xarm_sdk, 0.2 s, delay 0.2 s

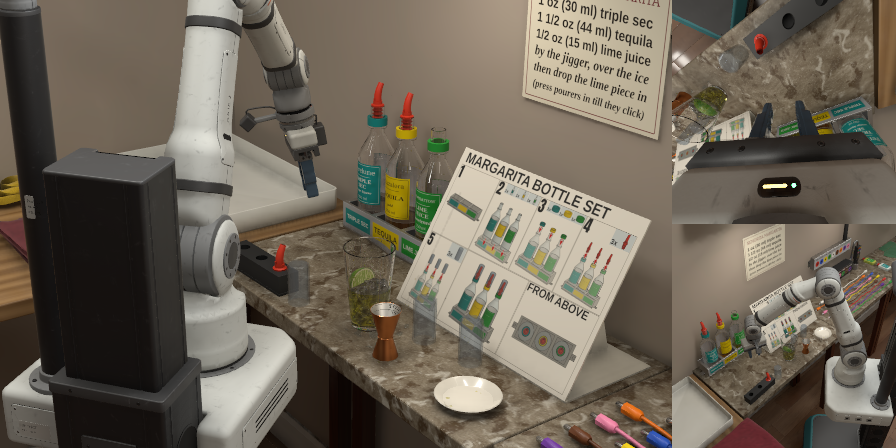R 526 -7 182, 6 -16 -98, 87 49 -3, 32. Base. Camera -1195 -640 865, 88 30 -38, 32 -95 0
arm.set_servo_cartesian([526.3, -7.0, 182.2, -178.5, 10.0, 119.7])
arm.set_gripper_position(251)
base.move(0.0, 0.0, 0.0)

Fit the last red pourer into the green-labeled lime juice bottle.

arm.set_servo_cartesian([463.2, 28.3, 124.7, -179.9, 9.7, 113.0])
base.move(-0.3, 0.0, 0.0)
